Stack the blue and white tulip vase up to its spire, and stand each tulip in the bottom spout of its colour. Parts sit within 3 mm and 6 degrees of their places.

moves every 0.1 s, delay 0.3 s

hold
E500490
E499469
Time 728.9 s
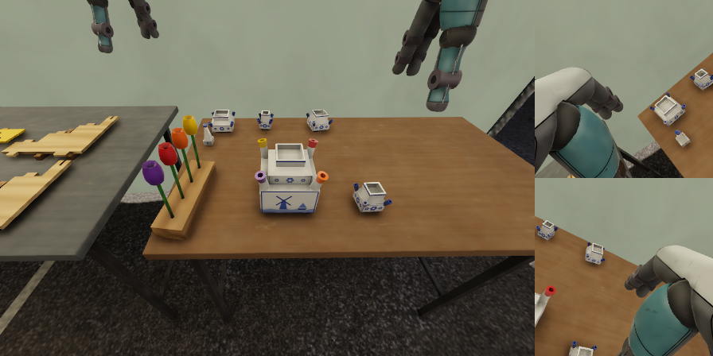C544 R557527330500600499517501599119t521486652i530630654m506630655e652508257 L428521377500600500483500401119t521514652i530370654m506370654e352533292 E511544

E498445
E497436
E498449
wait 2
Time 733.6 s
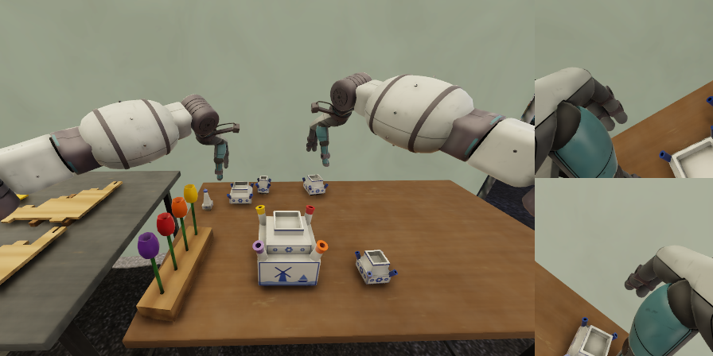C528 R545570427500600500482500598119t521486652i530630654m506630655e608535304 L456585424500600500505500400075t521490653i530394655m506394654e379542315 E510528

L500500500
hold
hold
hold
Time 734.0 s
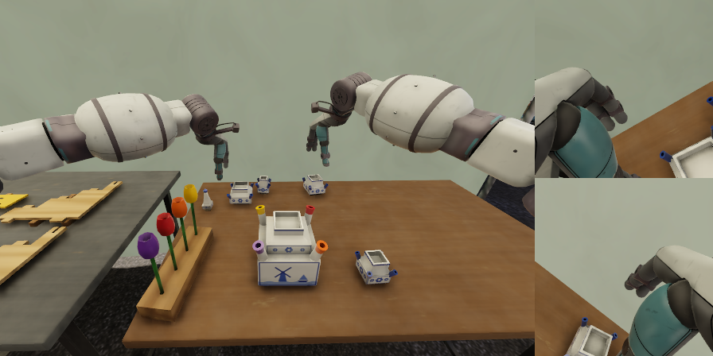C528 R545570427500600500482500598119t521486652i530630654m506630655e608535303 L456584424500600500505500400075t521490653i530394655m506394654e379534314 E510528

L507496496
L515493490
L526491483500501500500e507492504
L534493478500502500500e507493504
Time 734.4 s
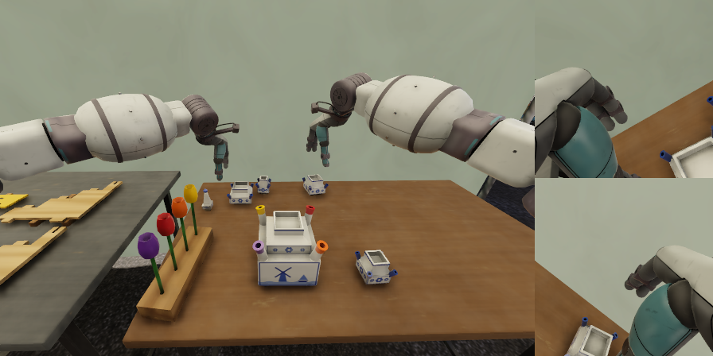C528 R545570427500600500482500598119t521486652i530630654m506630655e608535303 L456584424500600500505500400075t521490653i530394655m506394654e379534314 E510528

L537496477500503500500e510494506
L533502479e511498507
L523505487
L512511492499501500500
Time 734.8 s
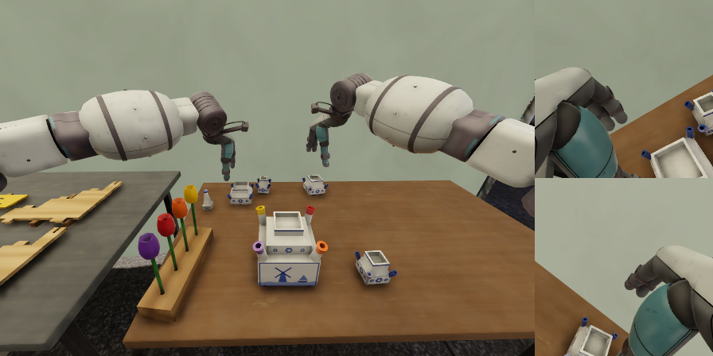C528 R545570427500600500482500598119t521486652i530630654m506630655e608535303 L466581419500600501504501400075t521490653i530394655m506394654e380532315 E510528

L504509497
hold
hold
hold
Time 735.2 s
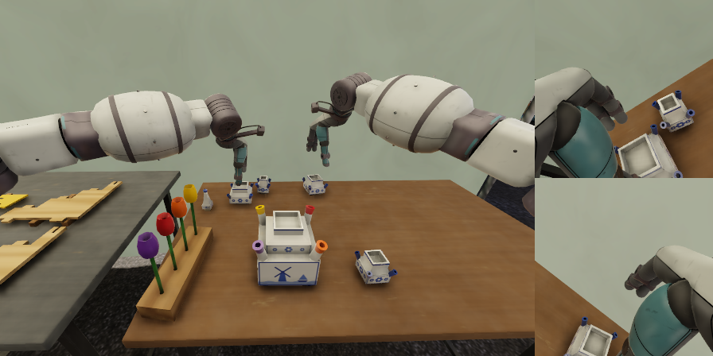C528 R545570427500600500482500598119t521486652i530630654m506630655e607535304 L476583412500600500502500400075t521490653i530394655m506394654e383532317 E510528

L500506501
L499513501t500498500i500501500m500502500
L499517501t500495500i500504500m500505500
L500516501t500491500i500508500m500509500
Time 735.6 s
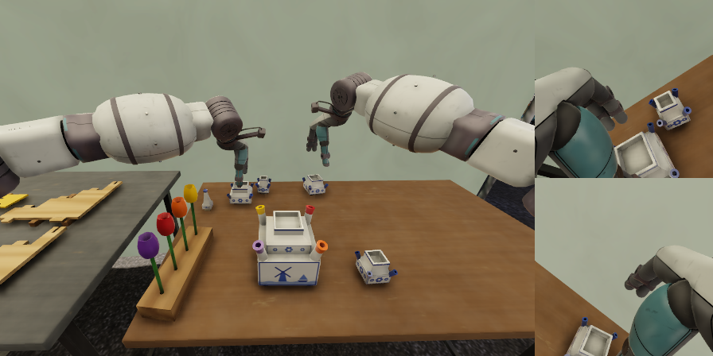C528 R545570427500600500482500598119t521486652i530630654m506630655e608535304 L476584412500600500502500400075t521490653i530394655m506394654e383532317 E510528

L501514500t500489500i500510500m500510500
L500512499t500489500i500511500m500511500
L500507500t500499500i500502500m500501500e500500500
Lt500492499i500505499m500502499
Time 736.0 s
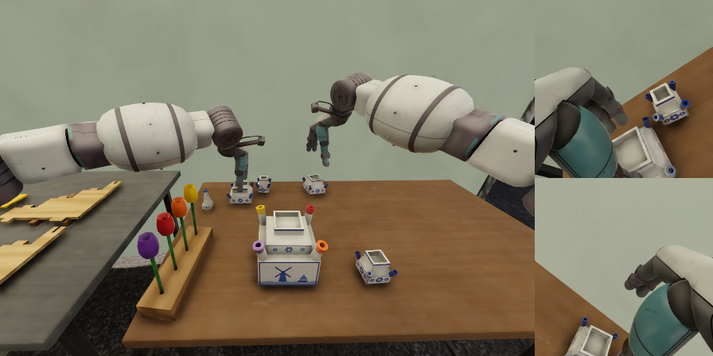C528 R545570427500600500482500598119t521486652i530630654m506630655e608535303 L476591412500600500502500400063t521484653i530400655m506400655e383535317 E510528

L500500500t501482497i500510498m500504499
Lt502475495i500515497m500508498
Lt502478495
Lt502476495i500517497m500510498
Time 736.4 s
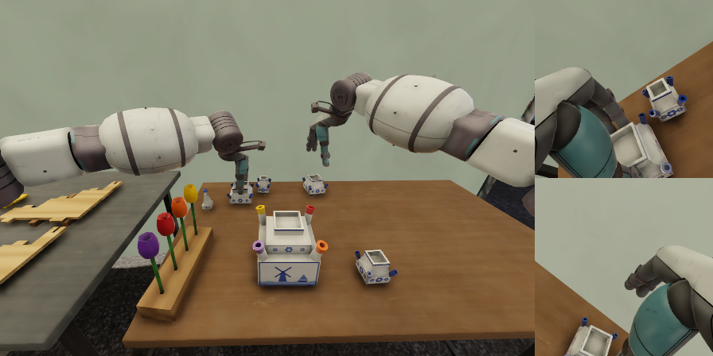C528 R545570427500600500482500598119t521486652i530630654m506630655e608535304 L476593412500600500502500400051t521478653i530406655m506405654e383536317 E510528

L500498500
L500490500i500518497m500510498
L500479500
L501464498
L502454493e499478497
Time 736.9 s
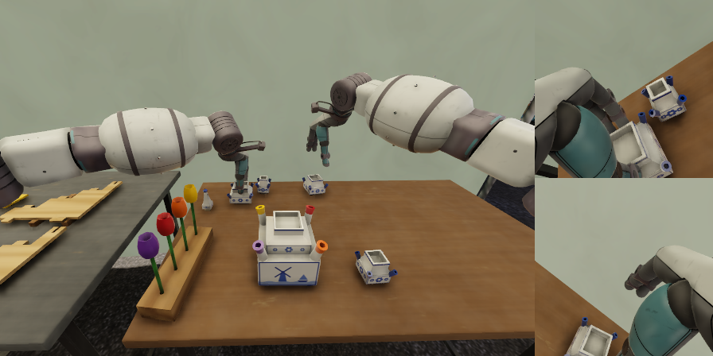C528 R545570427500600500482500598119t521486652i530630654m506630655e608535303 L476593412500600500502500400048t522476653i530407654m506407654e383536317 E510528

L505447485e500475497
Re500500500 L507447478e498476495
L510453469e497480496
L513460461e496482494
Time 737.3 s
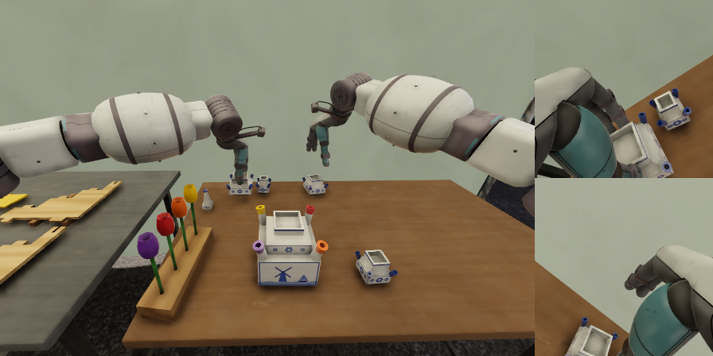C528 R545570427500600500482500598119t521486652i530630654m506630655e608535303 L476584412500600500502500400048t522476653i530408655m506407654e383531316 E510528

L516468455e497481494
L517474450e498484495
L519478449e500484496
L521481449e505485499
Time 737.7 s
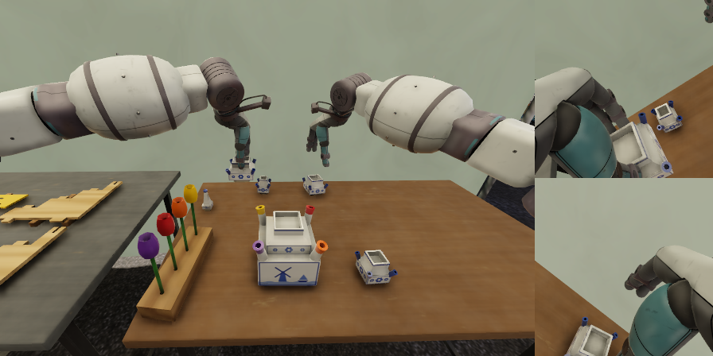C528 R545570427500600500482500598119t521486652i530630654m506630655e608535303 L481562399500600500502500400048t522476653i530408655m506407654e382523314 E510528

L525484449499501501500e508484501
L527486449
L529489449
L530491450
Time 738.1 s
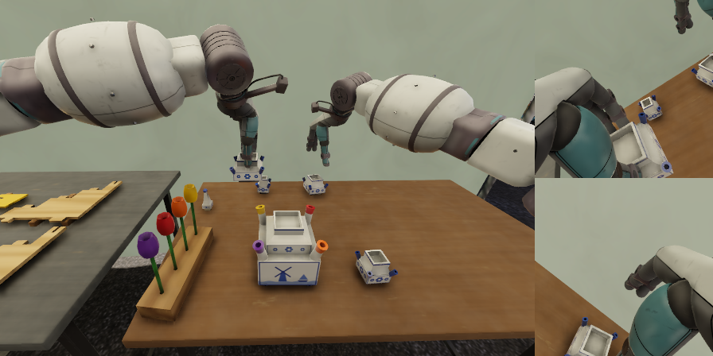C528 R545570427500600500482500598119t521486652i530630654m506630655e608535303 L488552379500600501502501400048t522476653i530408655m506407654e381516312 E510528

L531494451e523484508
L531498453e527484509
L528505459e525488509
L522512469
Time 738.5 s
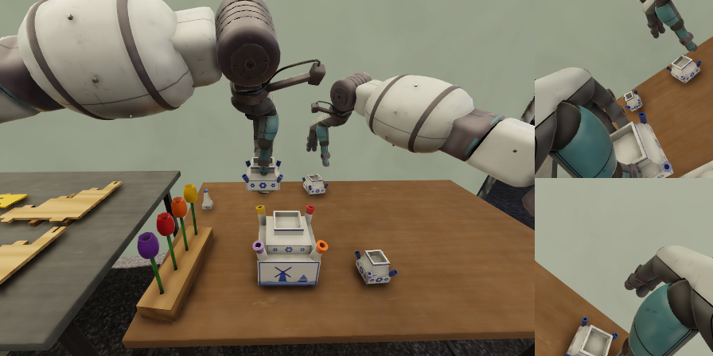C528 R545570427500600500482500598119t521486652i530630654m506630655e608535303 L500547358499600501501501400048t522476653i530408655m506407654e387511315 E510528

L512517482
L504517493
L500510499
hold
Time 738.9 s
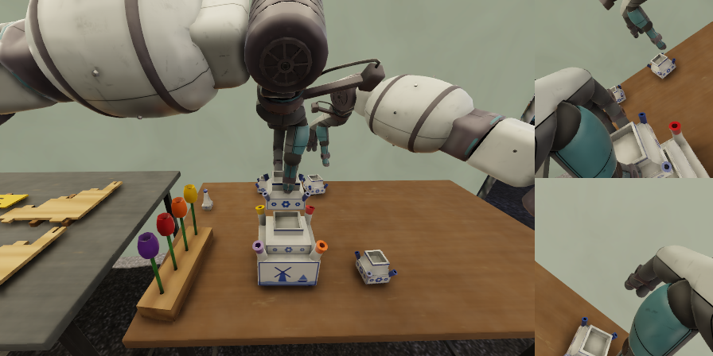C528 R545570427500600500482500598119t521486652i530630654m506630655e607535304 L511549342499600501501501400048t522476653i530408655m506407654e397506318 E510528

hold
hold
L500502501
L500505501
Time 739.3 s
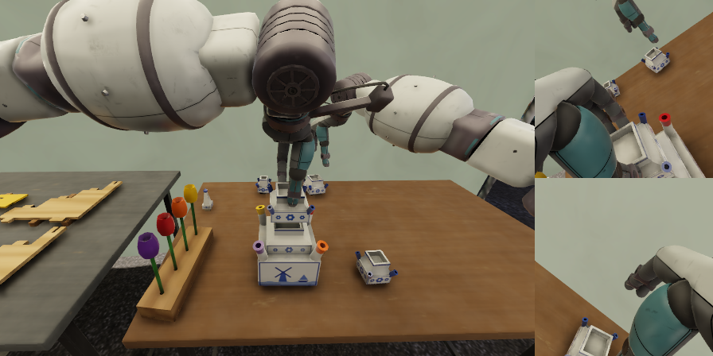C528 R545570427500600500482500598119t521486652i530630654m506630655e608535303 L512554340499600500501500400048t522476653i530408655m506407654e398508319 E510528

L501508501
L501509500t501477495i499515497
L500509500t501480496i499513497m500508498
L500509500t501486498i499509499m500505499
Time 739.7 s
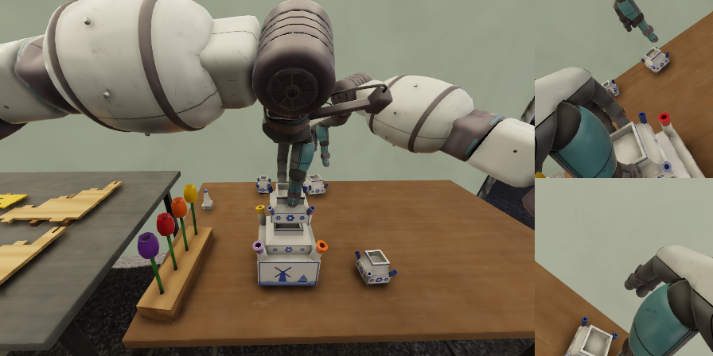C528 R545570427500600500482500598119t521486652i530630654m506630655e608535303 L512555340499600500501500400048t522476653i530408655m506407654e398509320 E510528

L500507500t500495500i500503500m500502500e499501500
L500505500t500501500i501500500m500499500e499498499
Li501500500e499498499
Li501499500m500499500
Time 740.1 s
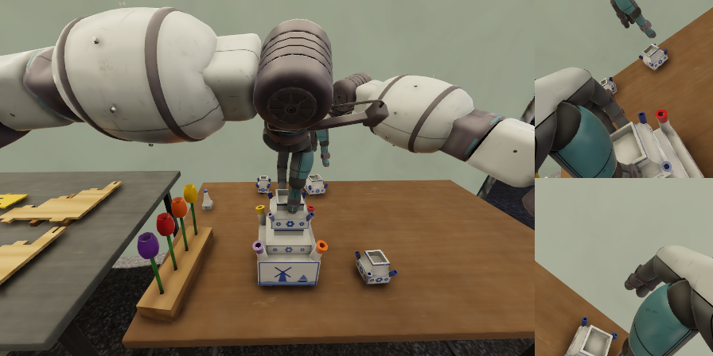C528 R545570427500600500482500598119t521486652i530630654m506630655e608535303 L512559340499600500501500400049t522476653i529407655m506407654e398511320 E510528

hold
hold
R502501503t500503501i500497501m500497500 L500500500t500503500i500496500m500496500
R504503505t500506501i500493501m500493500 L500498500t500508500i499492500m500491500
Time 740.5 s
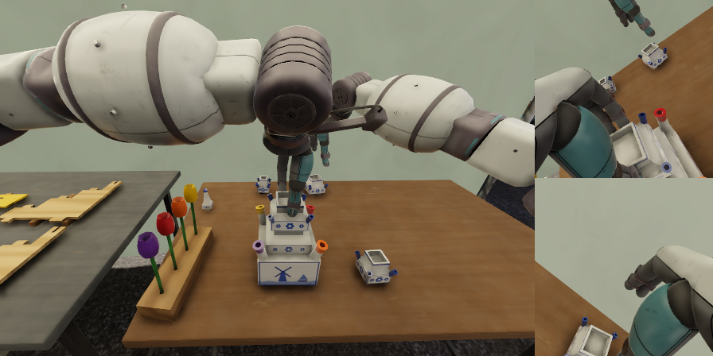C528 R545570427500600500482500598119t521486652i530630654m506630655e608535303 L512560340499600500501500400052t521479653i530406655m506406655e398510320 E510528

R504511503500499500500t500510501i500490501m500490500 L500491500t500512500i499489500m500489500
R502520499500498500500t500511501i500490500m500489500 L500483501t500508500i499493500m500494500
R499527497500498500500t500511500i500490500m500489500 L498478507t500503500i500497500
R497528497501498500500t500511500i500490500m500489500e505513498 L494479515
R496525498t500510500i500490500m500489500e504510498 L488486529
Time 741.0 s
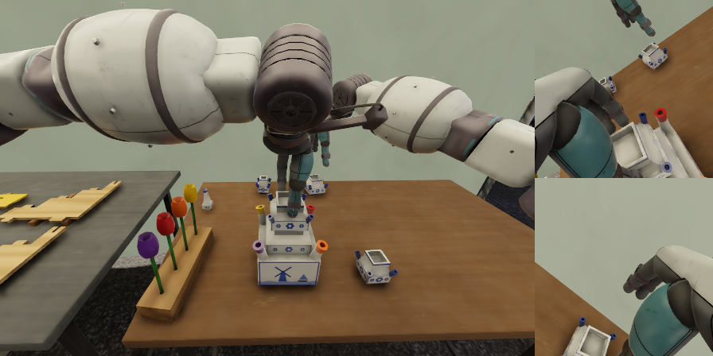C528 R546571428500600500482500598114t521491653i530624655m506626654e607536304 L512559340499600500501500400063t521483653i530400655m506400655e398510320 E510528

R498518500t500510500i500489500m500489500 L482495541t500497500i500501500m500502500
R499509501t500503500i500499500m500499500 L479504549t500494500i500504500m500505500e483511495
Rt500511500i500495500m500497500 L478509552i500508500m500508500e485513496
R500500500t500499500i500499500m500498500 L479512551t500495500i500510500m500505500e487514497
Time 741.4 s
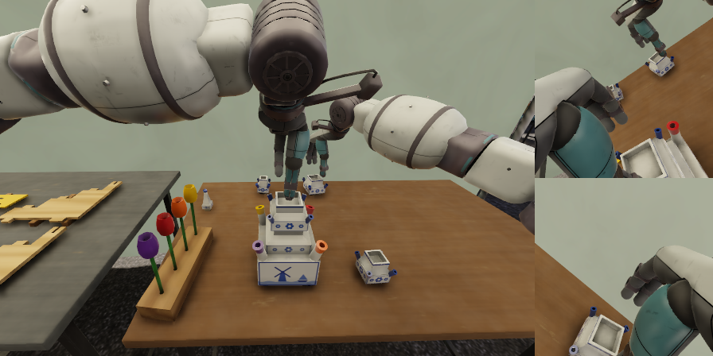C528 R545583427500600500479500598083t522506653i530609655m506610654e609542303 L510551347499600500501500400072t521488653i530395655m506396655e396508318 E510528

R500500499t500502500i500497500m500496500 L479514551t500496500i500505500m500505500e489514498
Rt500506500i500496500m500496500 L480513552i500504500m500504500
Rt500500499i500499500m500499500 L480513552t500497500
Rt500503500i500497500m500498500 L480514552t500499500i500503500m500501500e498513502
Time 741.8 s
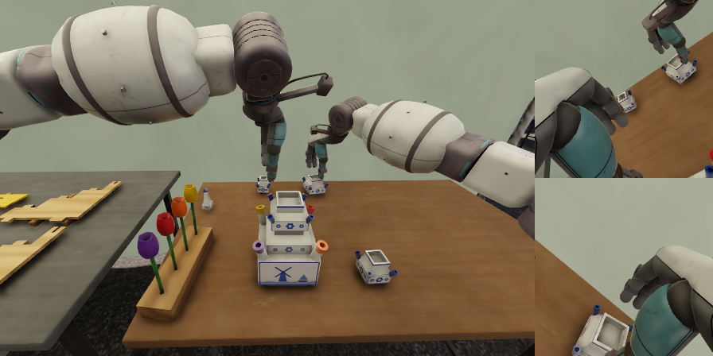C528 R545585427500600501479499598069t522515654i530603655m506605655e609543303 L501553367499600499501499400060t522483653i530403655m506402655e390513317 E510528

Rt500497500i500501500m500501500 L480514553t500493499i500505499m500502499e499511502
L481513552t500498500i500500499m500501500e503510504
Rt500498500m500501500 L482513552e503511504
L482513552i500497500m500499500e506510505
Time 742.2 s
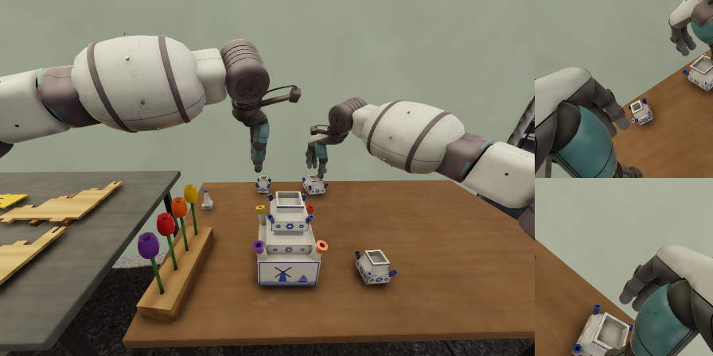C528 R545585427500600501479499598065t521516653i530601655m506602655e609543303 L493559388499600499501499400053t522480653i530407655m506406655e388519317 E510528

L482514552e510509507
L483513549
L486512543
L489509532502500499500
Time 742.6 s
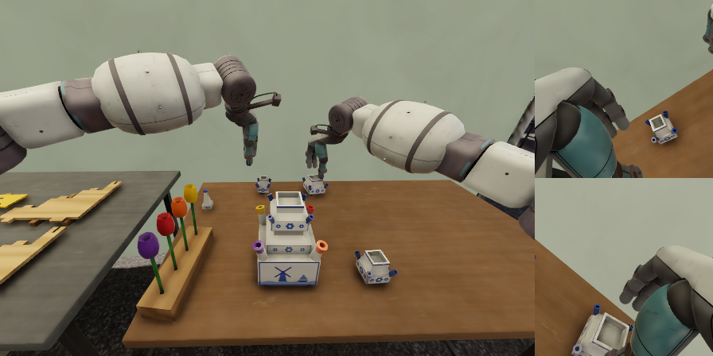C528 R545585427500600501479499598067t521514653i530602655m506602655e609543303 L484564410499600499501499400050t521477653i530407654m506407654e390522319 E510528

L493506521
L496503511
hold
hold
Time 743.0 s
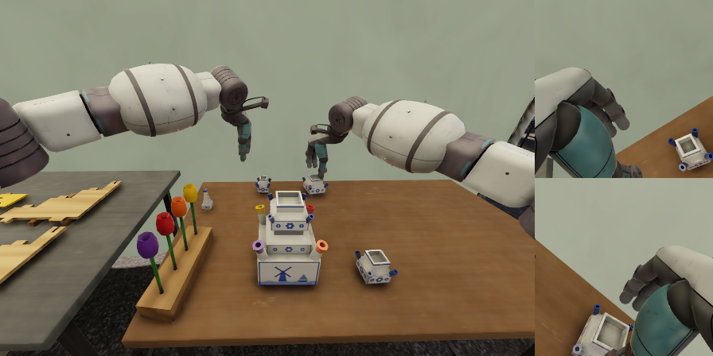C528 R545585427500600501479500598068t521514653i530602655m506602655e609542303 L478568427500600499501499400051t521478653i530407654m506406654e395526322 E510528

L501500500
hold
hold
R499506500499500501500
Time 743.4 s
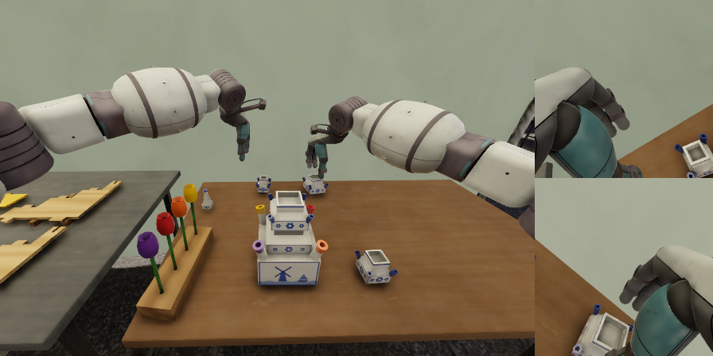C528 R545585427500600501479500598068t521514653i530602655m506602655e609542303 L477569430500600500501500400051t521478653i530407654m506406654e395527323 E510528

R498512500t500502500i500498500m500498500
R498517501t500505500i500495500m500495500
R499516501t500509500i500492500m500491500
R500514500t500511500i500490500m500490500
R500511500t500511500i500489500m500489500
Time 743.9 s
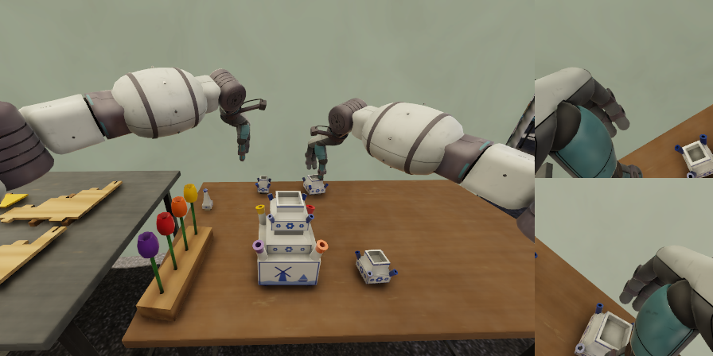C528 R545587427499600500479500598067t521514653i530601655m506602655e609544303 L477569430500600500501500400051t521478653i530407654m506406654e395527323 E510528

R500506500t500504500i500494500m500495500
R500502500t500498500i500498500m500499500
Rt501508498i500494498m500499499
Rt501518496i500488497m500495498
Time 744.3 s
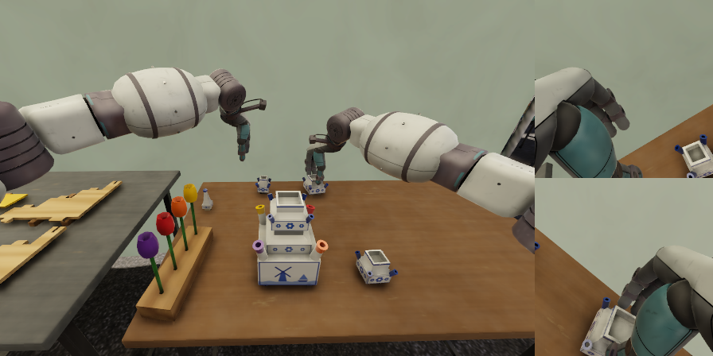C528 R544593427499600500479500598046t521525653i530590655m506591655e609547303 L477569430500600500501500400051t521478653i530407654m506406654e395527323 E510528

Rt502524495i500484496m500493498
Rm500493498
R500498500t502524494i500483496m500491498
R500490500t502525494i500482496
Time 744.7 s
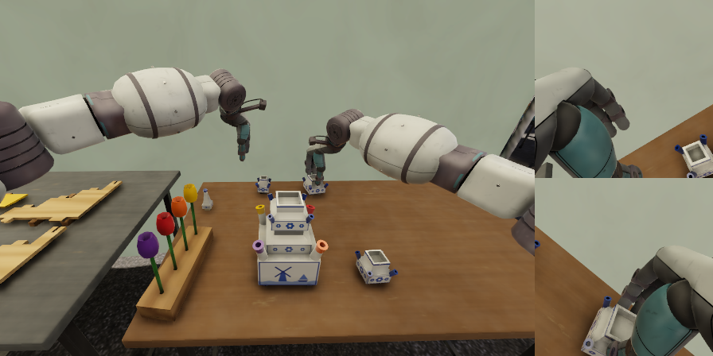C528 R544593427499600500479500598043t522525653i530588654m506589654e609547303 L477569430500600500501500400051t521478653i530407654m506406654e395527323 E510528

R500479500e499486501
R498463497e500478500
R497452493e502475498
R493446485500501500500e505474496
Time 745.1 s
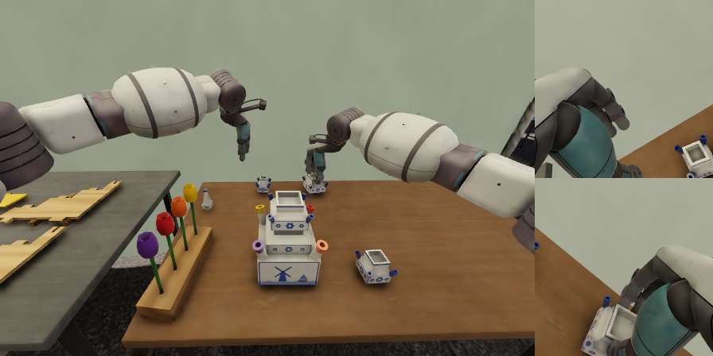C528 R544591427499600500479500598040t521527653i530587655m506588654e609547303 L477569430500600500501500400051t521478653i530407654m506406654e395527322 E510528

R490448477500502500500e508474495
R486453468499503500500e511476492
R483459461499503500500e513478490
R479465456500504500500e515479487
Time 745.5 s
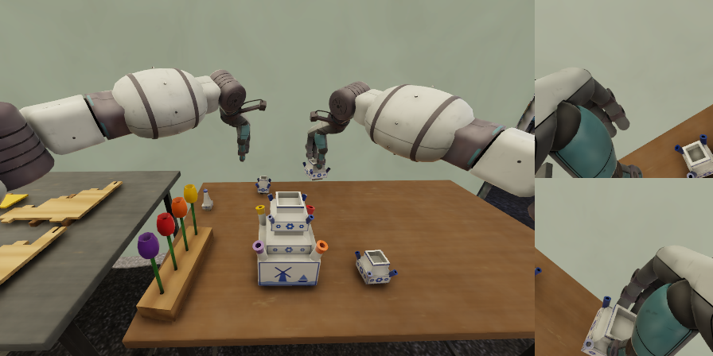C528 R543573423499600500480500598040t521527653i530587655m506588654e610538302 L477570430500600500501500400051t521478653i530407654m506406654e395527323 E510528

R478472452500504500500e515482487
R477476449499504500500e512483489
R478479449499504500500e511487490
R477478449499503500500e508484491
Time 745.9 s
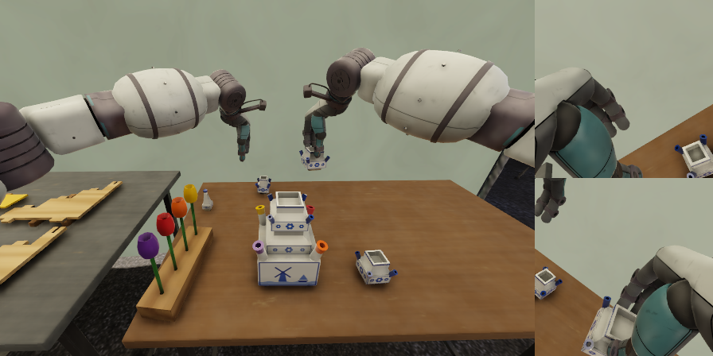C528 R537558409500600500484500599040t521527653i530587655m506588654e616529298 L477570430500600500501500400051t521478653i530407654m506406654e395527323 E510528

R478479448499503500500e507484492
R478477447499504500500e503481493
R479480447499504500500e502483494
R479480447499504500500e499481495
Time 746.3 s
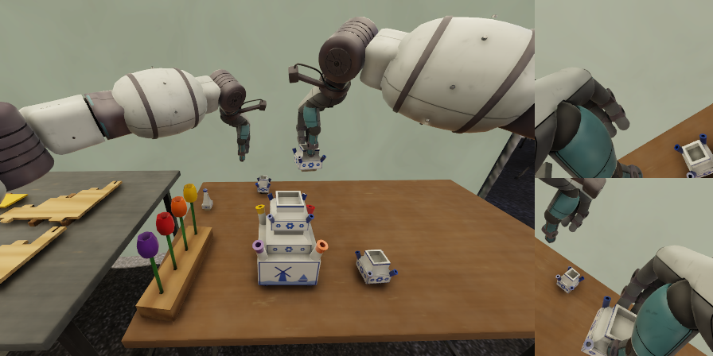C528 R528549388500600501489499599040t521527653i530587655m506588654e621522293 L477570430500600500501500400051t521478653i530407654m506406654e395527323 E510528

R479481447499503500500t503524494e499481495
R479483447499503500500e497481496
R479485448499503500500e496481497
R482495454e494488500
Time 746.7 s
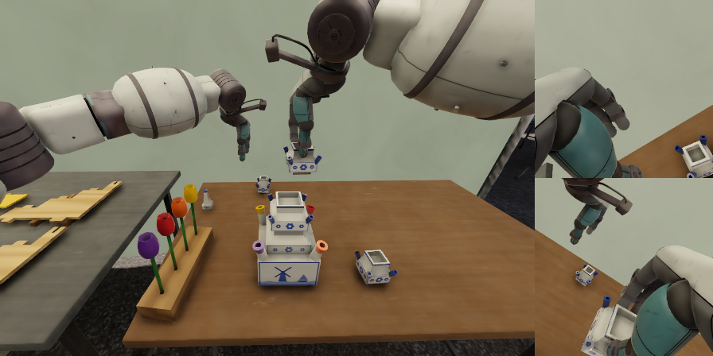C528 R519539364500600501496499600040t521527653i530587655m506588654e623515290 L477569430500600500501500400051t521478653i530407654m506406654e395527323 E510528

R486502465498502500500e496493501
R492511480498501500500e498501502
R497515492e500503501
R500512498e501505501
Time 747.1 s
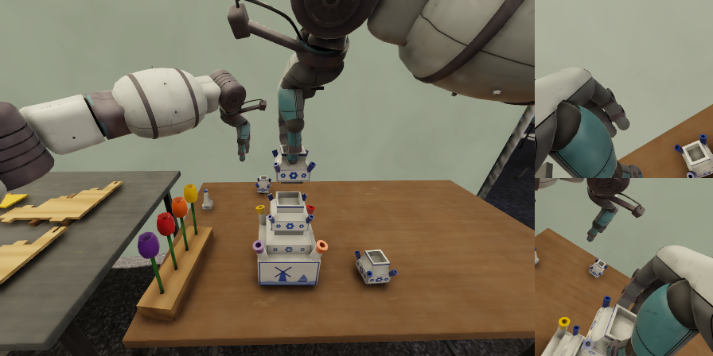C528 R512536344500600502499498600040t522527653i530587655m506588654e622509289 L477569430500600500501500400051t521478653i530407654m506406654e395527323 E510528

hold
hold
hold
R501502500
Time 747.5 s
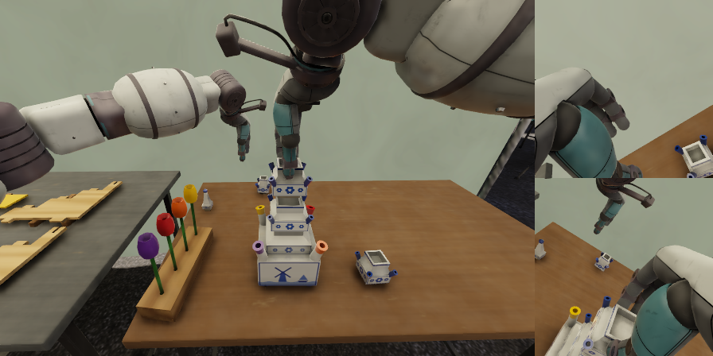C528 R510540340500600500500500600040t522527653i530587655m506588654e622509289 L477570430500600500501500400051t521478653i530407654m506406654e395527323 E510528

R502505500
R502506500
R501505500
R500504500
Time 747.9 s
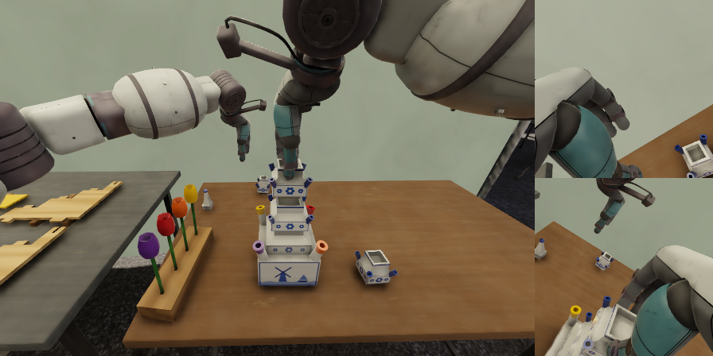C528 R511541340500600500500500600040t522527653i530587655m506588654e622510289 L477570430500600500501500400051t521478653i530407654m506406654e395527323 E510528

R500505499t502522495i499485496m500493498
R500507500t502519496i499487497m500494498
R500509500t502514498i499491498m500496499
R500508500t501505499i500497499m500498499
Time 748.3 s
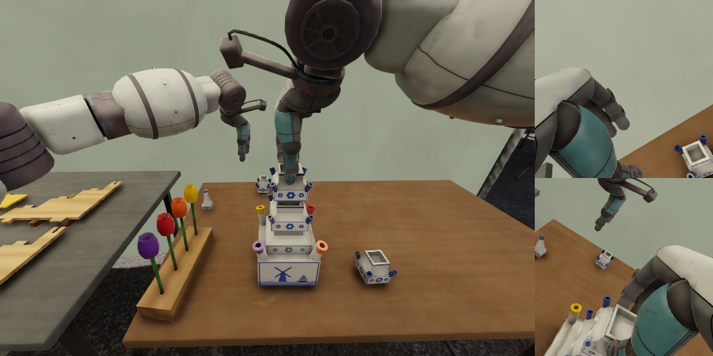C528 R511543340500600500500500600040t522527653i530587655m506588654e622511289 L477570430500600500501500400051t521478653i530407654m506406654e395527323 E510528

R500505500t499500500i501500500m500501500
Rt499500500i501500500
Rt500499500i501500500m500501500
hold
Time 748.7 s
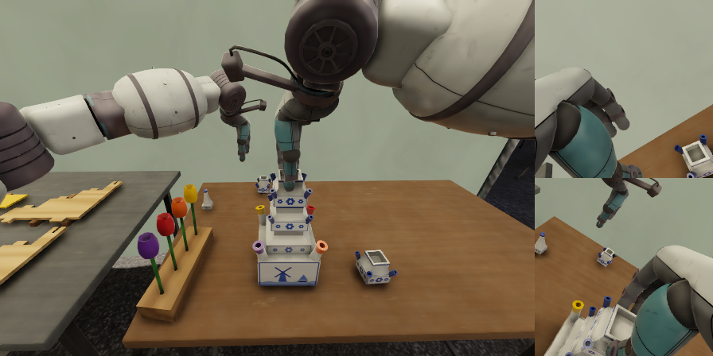C528 R511547340500600500500500600042t522525653i530588655m506588654e623513289 L477570430500600500501500400051t521478653i530407654m506406654e395527323 E510528

Rt500501500
Rt500499500i500502500m500502500
Rt500496500i499507500m500505500
R500498500t500491500i499511500m500509500
R500490500i499510500m500509500
R501483500t500495500
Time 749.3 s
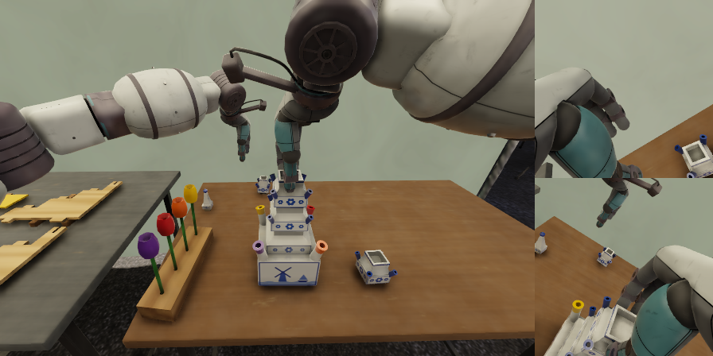C528 R511547340500600500500500600045t521524653i531589655m506590654e623513289 L477570430500600500501500400051t521478653i530407654m506406654e395527323 E510528

R506481499t500499500i500502500e503490494
R513485499e508492490
R525495500e519501484
R535509500500499500500t500502500i500498500m500498500
